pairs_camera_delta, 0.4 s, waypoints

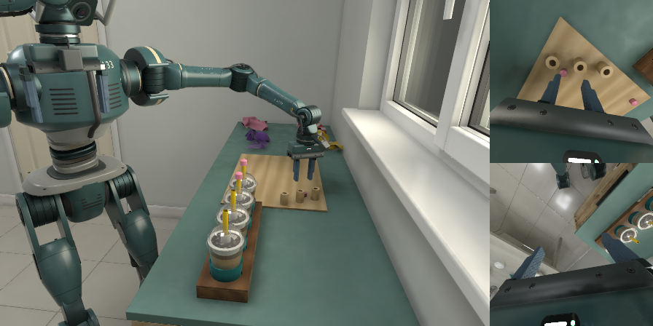R -327 -99 632, -1 93 36, 70 -25 67, 110. L 195 46 1119, -2 93 36, -96 8 -26, 40. Base. Camera 530, 1 -93 -36

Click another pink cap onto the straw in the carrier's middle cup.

R: position x=+0 y=-1 z=+0 | L: position x=+14 y=+8 z=+19 rotation rx=+0.2 ry=-1.5 rz=-1.1 | base forward=+0 left=+0 turn_left=+0.0
